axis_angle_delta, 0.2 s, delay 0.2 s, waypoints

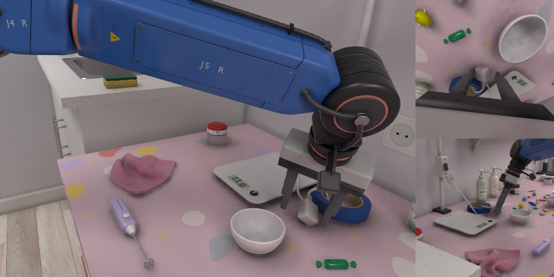R 534 -760 31, 40 6 -92, 23 96 16, 64. Camera 28 -692 365, 90 22 -38, 25 -97 2

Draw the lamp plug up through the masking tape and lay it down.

position: -1.7 0.1 5.4; rotation: -0.86 -0.49 -0.11 0.1
